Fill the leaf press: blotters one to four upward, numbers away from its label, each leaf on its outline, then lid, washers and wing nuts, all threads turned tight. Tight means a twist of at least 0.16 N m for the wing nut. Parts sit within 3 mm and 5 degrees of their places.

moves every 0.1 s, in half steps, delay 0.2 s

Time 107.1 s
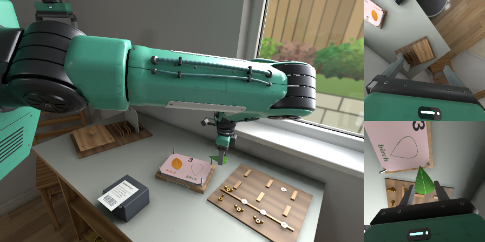C526 R544631427501600500529499596053e549529346 L382520467500600500400500499110e302479422

R443500502500400500500e497508515
R443504502500400500500e495510519
R446506504500402500500e494512523
R450516503500406500500e493520520
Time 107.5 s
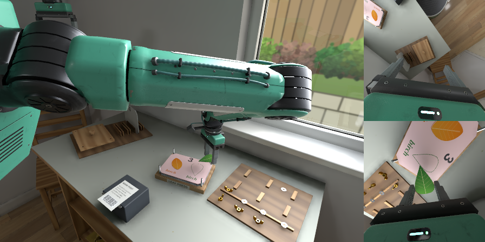C526 R532630429501600501454500589053e549530348 L382520467500600500400500499110e302479422

R456520502500412500500e492524522
R469520499500432500500
R480514500500454500500
R489506498500476500500
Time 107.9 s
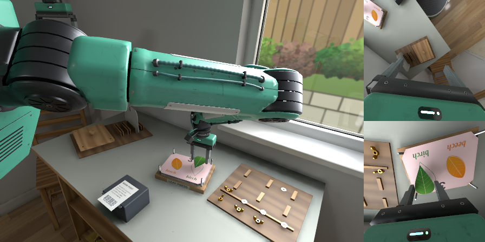C526 R522635430501600501408500540053e548533352 L382520467500600500400500499110e302478422

hold
hold
hold
hold
R500514498
